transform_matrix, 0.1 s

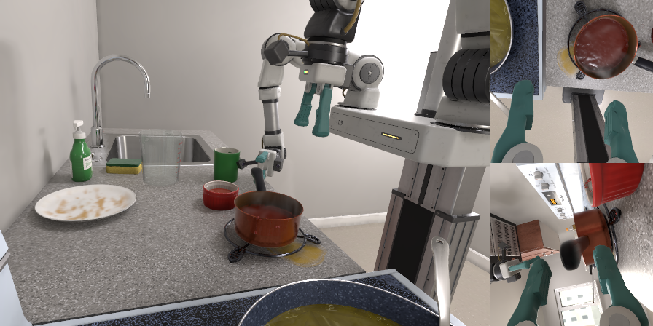R 412 -72 993, 58 82 -1, -1 -1 -100, 44. L 446 201 1161, 4 -3 -100, -17 -99 2, 72. Camera 700 617 1221, -32 -91 -27, -95 31 8
right matrix: 0.816 -0.005 0.578 0.412 -0.578 -0.009 0.816 -0.072 0.001 -1.000 -0.010 0.993; gripper: 0.044
left matrix: 0.985 -0.166 0.045 0.446 -0.164 -0.986 -0.028 0.201 0.049 0.020 -0.999 1.161; gripper: 0.072

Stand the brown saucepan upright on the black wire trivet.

right matrix: 0.816 -0.017 0.577 0.396 -0.578 -0.025 0.816 -0.095 0.001 -1.000 -0.030 1.008
